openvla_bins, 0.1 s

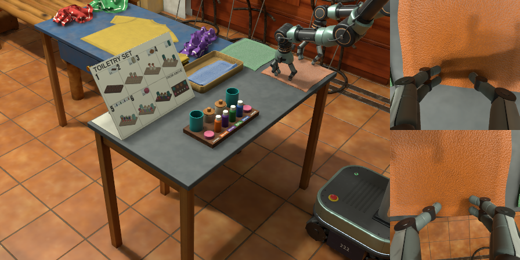R 550 -345 2289, -20 86 47, -74 -45 50, 52, tips 0 -35 145, 12 34 147, -12 34 146. L 412 -255 2170, 11 66 74, 73 44 -51, 52, tips 0 35 145, 12 -34 146, -12 -34 146. Base. Camera 1117, 1 -80 -60

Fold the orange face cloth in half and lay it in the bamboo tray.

128 129 129 128 128 128 105 128 128 128 128 128 128 128 128 128 128 129 129 128 128 128 105 128 128 128 128 128 128 128 128 128 128 128 128
